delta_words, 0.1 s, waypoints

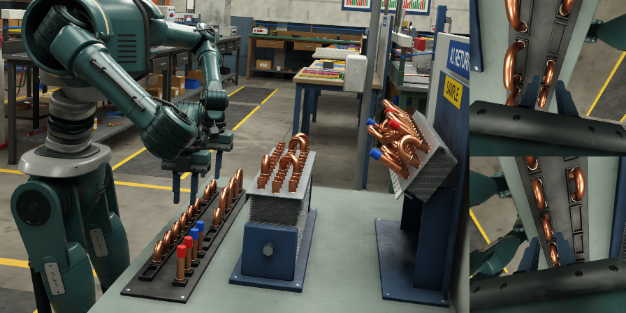R -92 454 1572, 0 100 -1, 99 -1 -16, 29. L -41 454 1844, -1 100 0, -99 -1 17, 29. Base. Camera 536, 1 21 98, 100 -6 0

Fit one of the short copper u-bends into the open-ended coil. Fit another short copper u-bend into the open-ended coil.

R left 2 down 14 tipaway 0 L left 2 down 14 away 2 tipaway 0 B500500500
